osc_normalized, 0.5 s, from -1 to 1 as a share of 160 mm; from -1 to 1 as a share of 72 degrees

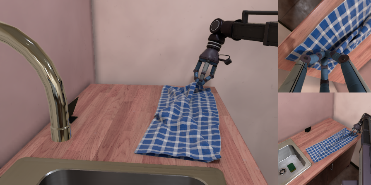R -57 -708 57, 40 -7 -91, 80 -46 39, 2, tips 0 -7 147, 8 5 147, -9 5 147. Camera 896 -37 369, -63 -71 -30, -75 66 -1

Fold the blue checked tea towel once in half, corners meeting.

[-0.273, -0.006, -0.103, -0.052, 0.168, 0.210, 1.00, 0.000, 0.000, 0.000, 0.000, 0.000, 0.000, 0.000, 0.000, 0.000]
